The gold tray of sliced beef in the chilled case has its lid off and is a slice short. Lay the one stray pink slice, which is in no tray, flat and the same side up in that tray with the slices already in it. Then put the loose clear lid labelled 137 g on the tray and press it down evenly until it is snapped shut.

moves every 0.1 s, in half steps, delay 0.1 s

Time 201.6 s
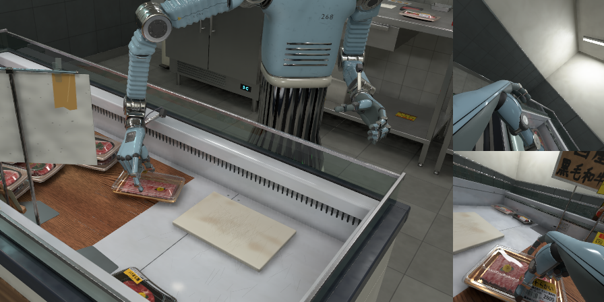C530 R449703550539592495481502402054t516535627i516642627m507568570r491564561l479561553e453591587 L599638539414503449449498586108t516477626i525345627m507345627r489344622l472344603e627638669

hold
R502500500i500494501
R502504500t500503501m500500498r499500498l501501499
R502508500i500493502m500500497l500501498
R500510500r499501497
R500512500500502500500r500501498
R502512500
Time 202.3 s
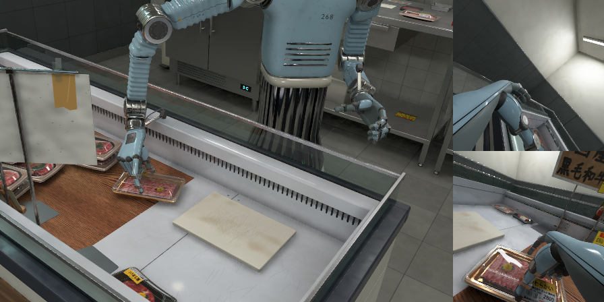C530 R449704550539592495481502402053t516535627i516642628m507568567r490564559l478562552e453593587 L599638539414503449449498586108t516477626i525345627m507345627r489344622l472344603e627638669

R502510500
R500510500
R500514500
R500516500502500500500
R500520500504500500500
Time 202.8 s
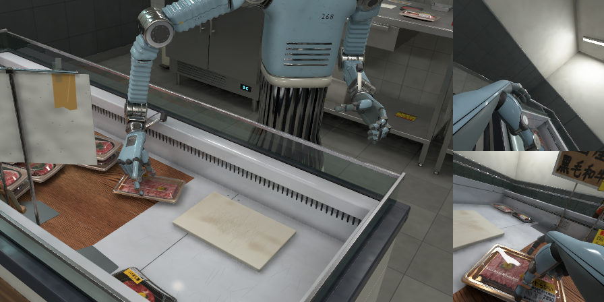C530 R449706550539592494480502402054t517535627i517642628m507568567r490565558l478562551e454595588 L599638539414503449449498586108t516477626i525345627m507345627r489344622l472344603e627638669

R502524500t498502500i499496500m500500501r500500501
R502528502506500498500i499496501m500500502r500499502l501499501
R498502498500500500500
hold
hold
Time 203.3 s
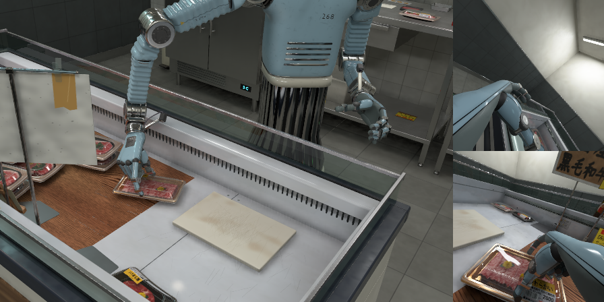C530 R449707550539592495480503402055t517534627i517642627m507568569r491564560l478562552e454595588 L599638539414503449449498586108t516477626i525345627m507345627r489344622l472344603e627638669

Rt500503501m500500501r500500501l501500501
hold
hold
R500500500500500500500
hold
hold
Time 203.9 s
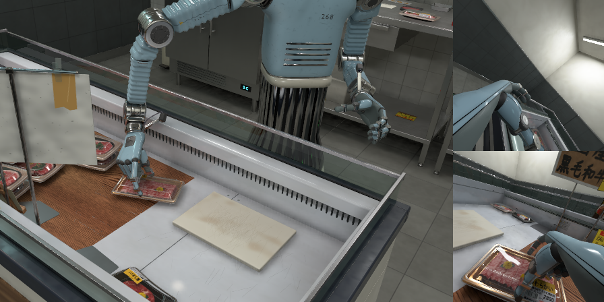C530 R448706550538592494480501402054t517535627i517642628m507568570r491564561l479561554e454595588 L599638539414503449449498586108t516477626i525345627m507345627r489344622l472344603e627638669

hold
Rt500502500i500495501
Rt500501500i500498500
Rt500500501i500501500
Rt500499502i500503500
Rt500496500i500504500
hold
Rt500496498
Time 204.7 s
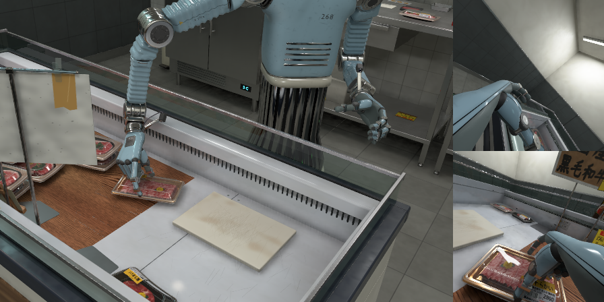C530 R448706550539592494480502402059t516531628i517645628m507568570r491564561l479561554e454595588 L599638539414503449449498586108t516477626i525345627m507345627r489344622l472344603e627638669

Rt500501499r501500500l499500500
Ri500501500
hold
hold
R500500500r499500500l501500500
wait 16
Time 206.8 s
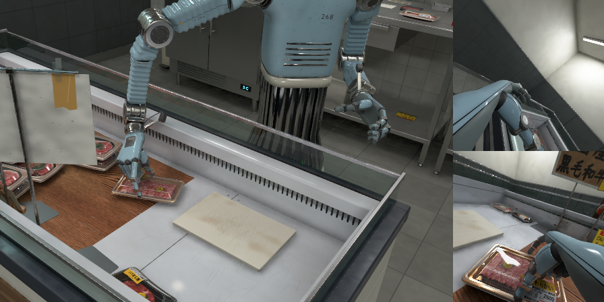C530 R448707550538592494480502402059t517532627i517646628m507568570r492564561l478561554e454595588 L599638539414503449449498586108t516477626i525345627m507345627r489344622l472344603e627638669

hold
hold
hold
hold
Rr501500500
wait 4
Rr499500500
hold
R502482500502500500500
R504458502
R507432507t500499500i500501500m500500504r500500503l501500502
R515412513m500500507r500498505l502498504
R522406520t500498500i500501500m500501508r500497505l501498505
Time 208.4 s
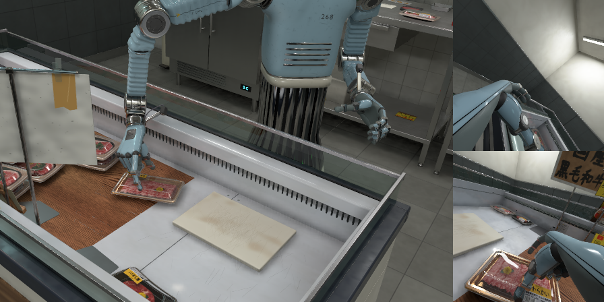C530 R449698550538592494480502402059t517532627i517647628m507568571r491563561l478561554e451586588 L599638539414503449449498586108t516477626i525345627m507345627r489344622l472344603e627638669

R530412524m500501507r500498505l501499504
R528430522r499500503
R523448516m500500503r499500503l501500502
R513470509r499501502l501500502
R506488504r500501502l501501502
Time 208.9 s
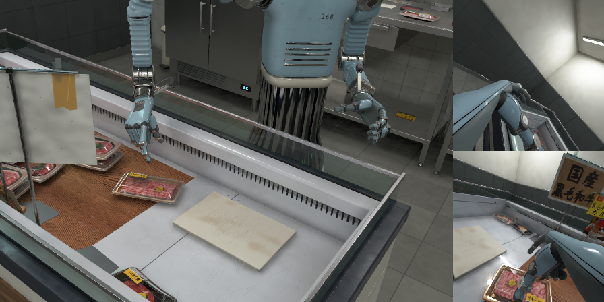C530 R456677555538592494480502402061t516531628i516647628m507569580r491561568l479560560e447563595 L599638539414503449449498586108t516477626i525345627m507345627r489344622l472344603e627638669

hold
Rr500501502l501501501
Ri500501500
hold
hold
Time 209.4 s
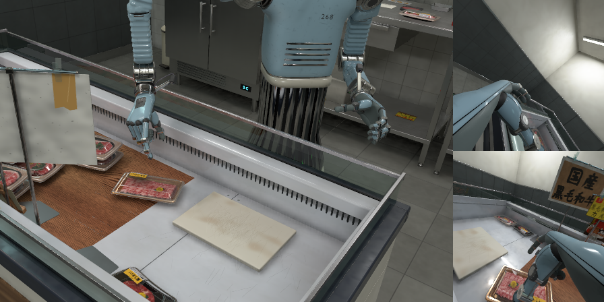C530 R456676556538592494480502402062t516530627i516648628m507568581r491563571l480560562e447562596 L599638539414503449449498586108t516477626i525345627m507345627r489344622l472344603e627638669

hold
hold
hold
hold
hold
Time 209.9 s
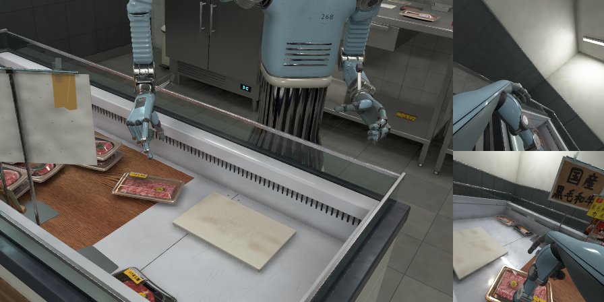C530 R456676556538592494480502402062t516530627i516648628m507568581r491563572l480561562e447562596 L599638539414503449449498586108t516477626i525345627m507345627r489344622l472344603e627638669

done
